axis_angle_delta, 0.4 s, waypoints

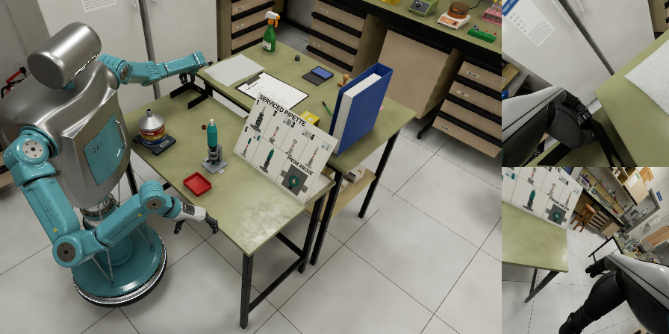R 550 -199 207, 0 0 -100, 92 39 0, 96, tips 15 -12 123, 21 106 124, 4 106 125. L 118 784 29, 0 0 -100, 91 -42 0, 22, tips 15 -29 124, 21 -65 125, 4 -65 125. Base. Camera 867 -838 1226, -16 68 -72, 96 27 4

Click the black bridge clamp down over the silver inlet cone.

right position: 0.0 0.0 0.0
left position: 0.0 0.0 -0.1; rotation: 0.88 -0.46 -0.13 0.1; gripper: 1.3; thumb: 0.0 -0.4 0.0; index: 0.0 0.5 0.0; middle: 0.0 0.4 0.0
base: 0.0 0.0 0.0
